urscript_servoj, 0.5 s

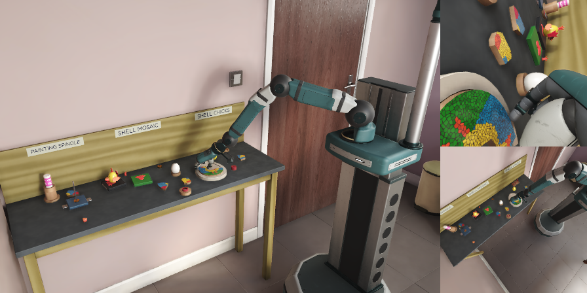R joints 51 68 78 -14 -42, 497 -551 31, -13 -48 -87, 95 -31 3, 26, tips 15 18 125, 15 75 126, 6 44 64. Torso joints 719. Base. Camera 1323 921 924, -49 -77 -42, -84 54 0
servoj([0.8836, 1.1934, 1.3690, -0.2482, -0.7403])
rq_move(185)
set_thumb([0.015, 0.018, 0.125])
set_index([0.015, 0.075, 0.126])
set_middle([0.006, 0.044, 0.064])
set_torso([0.719])
set_base([0.000, 0.000, 0.0000])

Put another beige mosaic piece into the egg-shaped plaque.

servoj([0.8871, 1.1881, 1.3988, -0.3268, -0.6958])
rq_move(189)
set_thumb([0.015, 0.019, 0.125])
set_index([0.015, 0.074, 0.126])
set_middle([0.006, 0.044, 0.071])
